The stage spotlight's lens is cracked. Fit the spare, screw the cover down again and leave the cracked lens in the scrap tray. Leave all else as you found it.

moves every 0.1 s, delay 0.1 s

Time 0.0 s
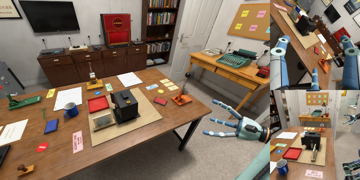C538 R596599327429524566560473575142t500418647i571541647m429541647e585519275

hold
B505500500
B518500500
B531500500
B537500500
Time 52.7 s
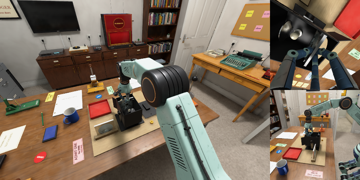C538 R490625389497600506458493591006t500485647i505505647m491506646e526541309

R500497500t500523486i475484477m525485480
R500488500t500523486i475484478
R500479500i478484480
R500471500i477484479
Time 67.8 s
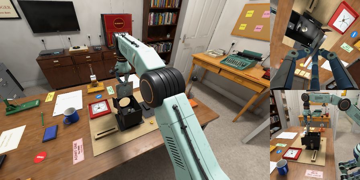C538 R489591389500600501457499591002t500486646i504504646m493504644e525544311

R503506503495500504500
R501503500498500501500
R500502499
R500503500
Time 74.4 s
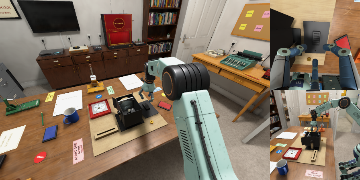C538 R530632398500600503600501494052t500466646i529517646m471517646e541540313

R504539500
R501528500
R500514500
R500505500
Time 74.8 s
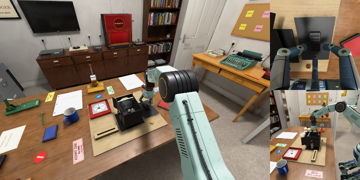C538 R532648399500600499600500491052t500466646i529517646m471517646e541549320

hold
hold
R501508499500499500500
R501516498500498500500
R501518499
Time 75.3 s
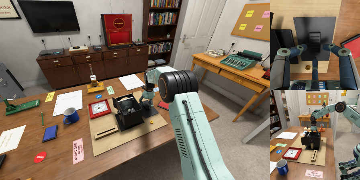C538 R532650399500600500600500491052t500466646i529517646m471517646e541550321

R500516500
R500510500
hold
hold
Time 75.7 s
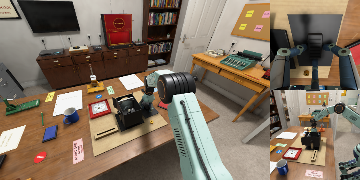C538 R532656398500600500600500493052t500466646i529517646m471517646e540553322

Rt500505500i496498500m504497500
hold
Rt500505500i496498500
Rt500505500i496498500m504498500
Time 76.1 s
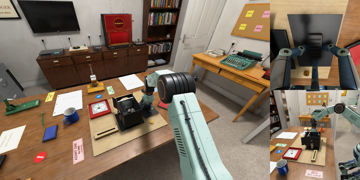C538 R532656398500600500600500493044t500470646i526515646m474515646e540553322

Rt500505500i496498500m504498500
Rt500501500i500499500m501499500
Rt500506498i493495497m506496498
R500500500t500512495i485490493m513492494
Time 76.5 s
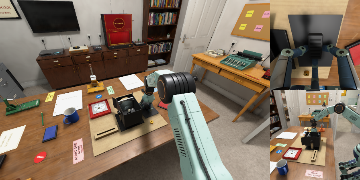C538 R532656398500600500600500493040t500472647i525515647m477513646e540553322

R500499500t500511495m512493494
R500493500t500509497i489491495m507497497
R500487500t500510496i487490494m508496496
R500483500
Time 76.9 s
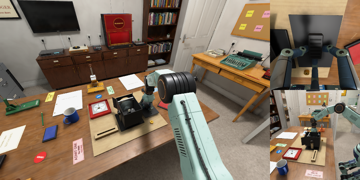C538 R532654398500600500600500493034t500474646i523515646m481511644e540552322

R500484500t500511495i486489493m509496496
R500490500t500513495i485488492m511495495
R500496500t500514494i483486491m513494494
Rt500515494i482485490m513493493
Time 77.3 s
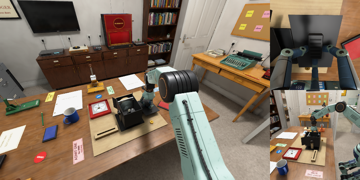C538 R532649398500600500600500493034t500474646i523515646m481511644e541550320

Rm513493494
R500497500
R500484500
R500467500
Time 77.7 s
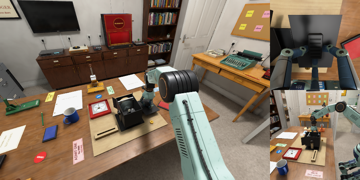C538 R532648398500600500600500493033t500474646i523514646m482510644e541549320

R500453500501500501500
R499445500
R494442496
R487445492
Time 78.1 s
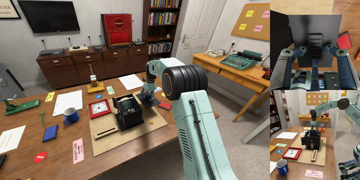C538 R531627398499600501600501493033t500474646i523514646m482510644e541543315

R475454483501501500500
R464466476
R456478470
R454488468
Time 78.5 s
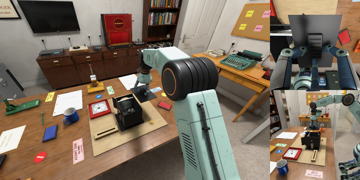C538 R519609390499600502600501492033t500474646i523514646m482510644e538534306

R454494468i482484490m512494495
R457499470
R468507478501501501500
R481512486
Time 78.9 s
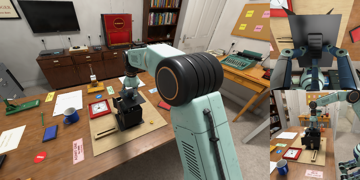C538 R500607377500600503600501491033t500474646i524514646m482511644e533528297

R491508494
hold
R500500500
hold
R501500500
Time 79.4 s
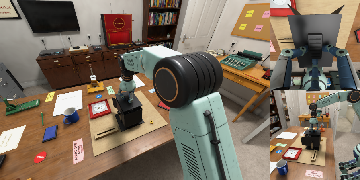C538 R496611374499600503600501491033t500474646i524514646m482511644e531528295

R501503500499501500500
R501507499
R500509500500501499500
R500508500500501499500
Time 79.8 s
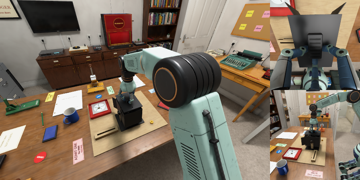C538 R496613374499600502599501490033t500474646i524514646m482511644e531528296

R500507500
R500506500
R500506500i482484489m510494495
R500505500
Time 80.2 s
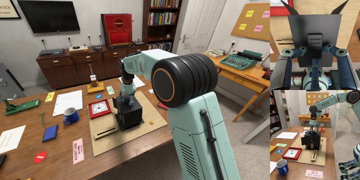C538 R496616374500600502599500489033t500474646i524514646m482511644e530529297

R500503500
hold
R500500500
hold
Rt501512495i486488493m508496497
Rt500504499i495496498m503498499
Rt500499500i501500500m499500500
Rt500497500i503501500m497502500
R500501500t500495500i504502500m496503500
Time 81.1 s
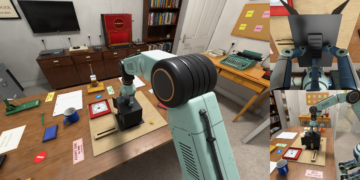C538 R496617374500600502599500489036t500473646i524514646m481511645e530529297

Rt500494500i505503500m491505501
hold
Rt500498500i502501500m494503501
Rm497502501
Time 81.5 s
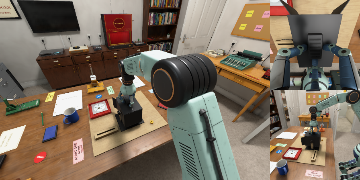C538 R496617374500600502599500489049t500467646i529517646m474515645e530529297

hold
hold
R504487499501498501500
R510476498504494501500
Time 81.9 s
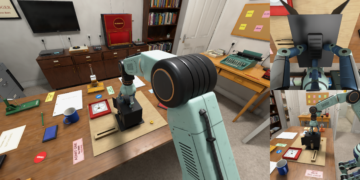C538 R496617374500600502599500489052t500466646i530517646m471517646e530529297

R521477496513482503500
R529484494522468503500t500504500i497498500m504498500
R531489492527460499500
R529492492530457494500t500504500i497498500
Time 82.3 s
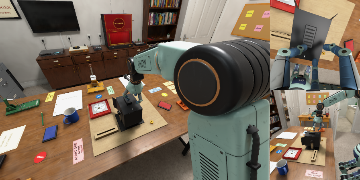C538 R506608373492597525597502525049t500468646i529517646m473516646e538519284

R528493493529458488500t500503500i497498500m502499500
R528494494526461483500i497498499m503498499
R527496495520464479500t500507498i491495497m510494497
R527497495516465475500t500502499i497498499m503498499
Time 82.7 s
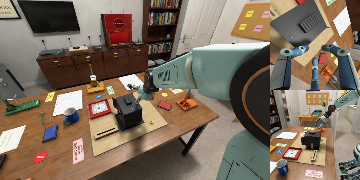C538 R518605370484582555562465570040t500472646i525514646m476514646e546512264

R526501496512465472500t500508497i491495497m509495497
R526506496508465470500t500497501i503502502m495503502
R524514497504464468500t500496502
R520521498500462468500
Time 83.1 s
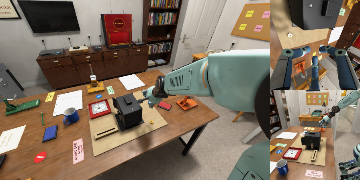C538 R530606368488579560499439579031t500476645i520512645m481511645e547510258

R514526499493459469500
R510529500486457471500
R506529502480456475500
R503529503475456479500
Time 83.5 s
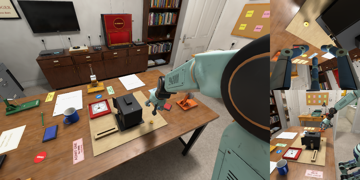C538 R536618367492591541429466561039t500472647i524514646m476514646e546512268

R501534503474457484500
R500540503475462490500
R500548501484476495500
R500553500494491498500
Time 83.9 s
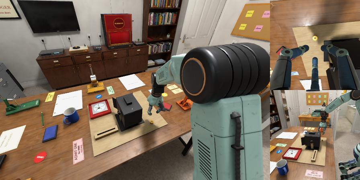C538 R536635368499600502401499514040t500472647i524514646m476514646e544523291

R500544498
R500530499
R500515500
R500505500
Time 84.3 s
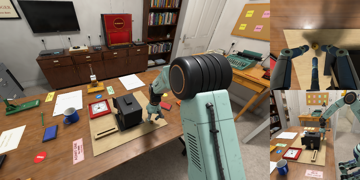C538 R536652367500600499401500511040t500472647i524514646m476514646e542531303

hold
hold
R501507499t500502499i498499499m502498499
R502514498t500506498i494496498m506496498
R501516499500499501500t500505500i497498500m504498500
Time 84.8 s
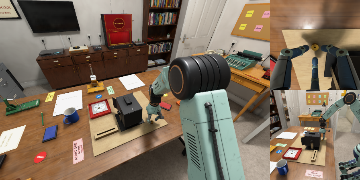C538 R536653367500600500401500511039t500472647i524514646m476514646e542532304

R500514500500498501500i498499501
R500508500t500502501i498499501m502499501
Rt500504501i497498501m503498501
Rt500505500i496498500m503498500
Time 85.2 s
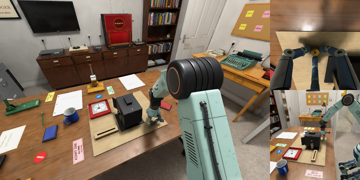C538 R537659367499600500400499509030t500477646i520512646m480512646e542534307

Rt500505500i496498500m504498500
R500500500500501500500t500506500i496497500m504497500
Rt500501499i499499499m501499499
Rt500504498i495497497m505497497
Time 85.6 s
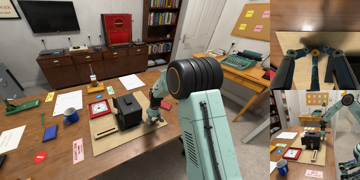C538 R537659367499600500400499510022t500482647i517510647m483510647e542534307

R500500500t500507496i491495495m509495495
R500496500500501500500t500507497m508495496
R500491500
R500488500
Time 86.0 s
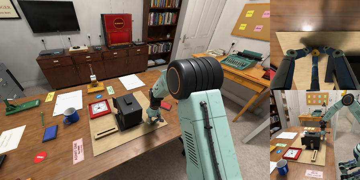C538 R537658367499600500401499511021t500483646i516510646m484509646e542534306

R500488501
R500493500i493495496
hold
R500500500
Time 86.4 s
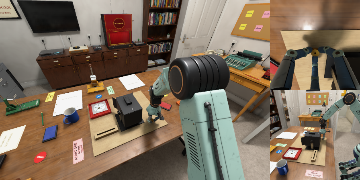C538 R537654367499600500401499511021t500483646i516510646m484509646e542532304

hold
R500497500
R500484500500499500500
R499467500500498500500
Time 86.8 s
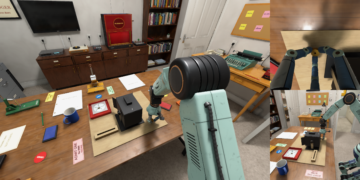C538 R537653367499600500401499511021t500483646i516509646m484509646e542532304

R496453500500495500500
R492445499500493499500
R486443498500493499500
R480447496500493500500
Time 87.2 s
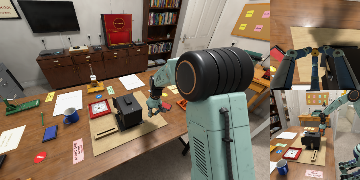C538 R535634367500600500400500504021t500483646i516509646m484509646e543524294

R469454495500493500500
R458463493499492500500
R451475492499493500500
R449485492500494500500
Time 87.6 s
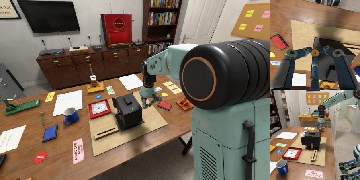C538 R522614364500600500400501493021t500483646i516509646m484509646e541520286

R458491493500496500500
R470494494500498501500i494495497m508497496
R485497497500499501500
hold
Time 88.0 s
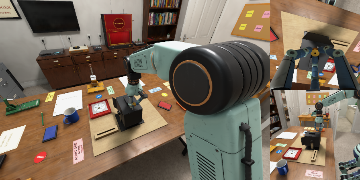C538 R504609361501600501401501487021t500483646i516509646m484509646e536520285

hold
R500501500
hold
Ri492496497m506496497
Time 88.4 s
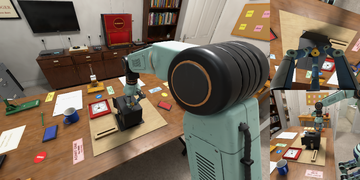C538 R502609361500600501401501486021t500483646i517509646m485510646e536520285

hold
R500501500
hold
R500500500
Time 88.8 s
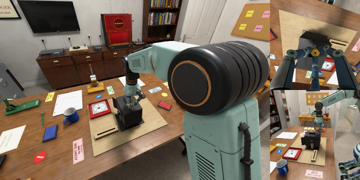C538 R502609361500600501401500486021t500483646i517509646m485510646e536521285

hold
R500503500
R500510500499500500500
R500513500
R500512500
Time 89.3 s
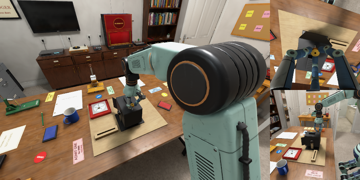C538 R502611361500600500401500486021t500483646i516509646m484510646e536521286

R501509500
R501507500
R500504500
hold
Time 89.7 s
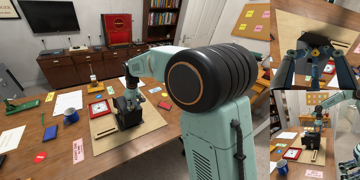C538 R503615361500600500401500486021t500483646i516509646m484510646e535522287

hold
R500500500
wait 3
Rt500507497m506495498
hold
hold
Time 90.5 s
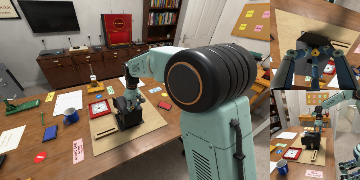C538 R502616361500600500401500486021t500483646i516509646m484510646e535522287

R500502500
R500504500
hold
hold
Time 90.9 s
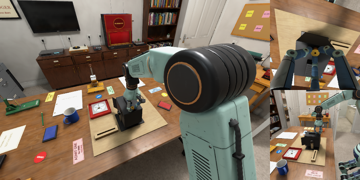C538 R502616361500600500401500486021t500483646i516510646m484509646e535522288

R500501500500523500500
R500501500500546500500
R500501500500555500500
R500501500500554500500
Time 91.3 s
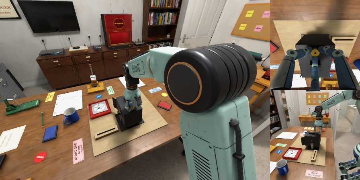C538 R502616361500600500402500521021t500483646i516509646m484509646e535522288

R500501500500555500500
R500501500500555500500
R500501500500555500500
R500501500500555499500
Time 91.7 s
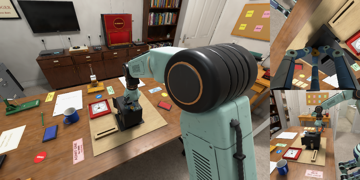C538 R502616361500600500449500586021t500483646i516509646m484509646e535522287

R500501501500554499500
R500501501500554500500
R500501500500555500500
R500501500500555500500
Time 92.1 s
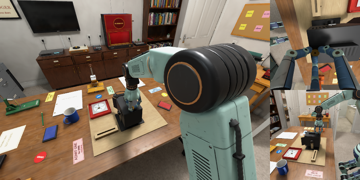C538 R502616361500600500529500596021t500482646i516509646m484509646e535522288

R500501501500554500500
R501501501500555500500
R501501500500555499500
R501501500500555499500
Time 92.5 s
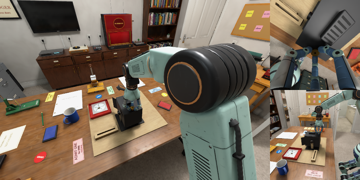C538 R502616361500600500591500542021t500482647i516509646m484509646e535522288

R500501500500555500500
R501500500500552500500t500505498i494498498m505497498
R501500500500531499500t500502499i498499499m502499499
R500499500500507499500t500499500i501501500m499501500
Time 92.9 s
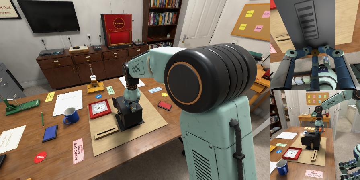C538 R502616361500600500593500463021t500482647i516509646m484509646e535522287

R500498500500479500500t500497500i503502500m497502500
R501497500500457501500t500497500i503502500m497502500
R501498500500447501500
R500500500500446500500t500498500
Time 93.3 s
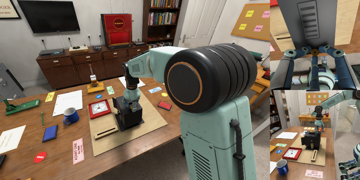C538 R502616361500600500599500486027t500479647i519510646m482510647e535522287

R499500500500446500500
R500500500500446500500m499500500
R500500500500446500500
R500500500500446501500
